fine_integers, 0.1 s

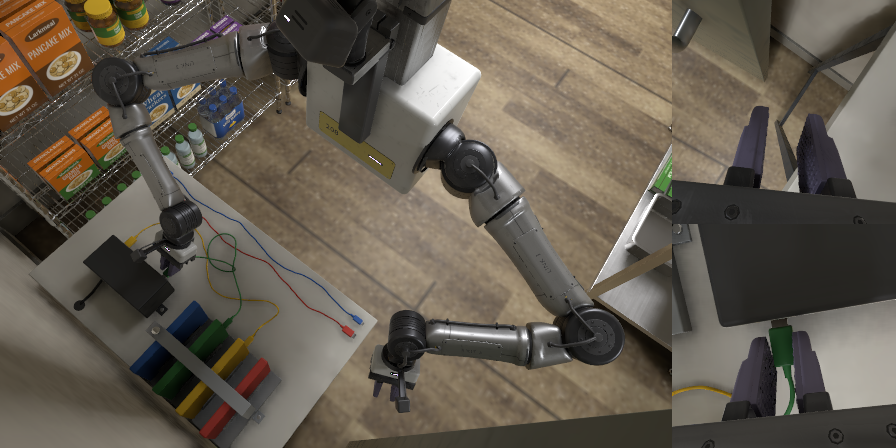R 515 -232 64, 47 1 -88, 1 -100 0, 17. L 427 371 188, 45 21 -87, 43 -91 0, 26. Base. Camera 629 299 1267, -37 -21 -91, -63 78 7
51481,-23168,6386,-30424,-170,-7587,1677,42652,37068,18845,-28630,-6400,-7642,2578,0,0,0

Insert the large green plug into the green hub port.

52333,-23120,6386,-30402,-189,-7605,0,42704,37099,18869,-28627,-6399,-7646,2578,16,-1,3
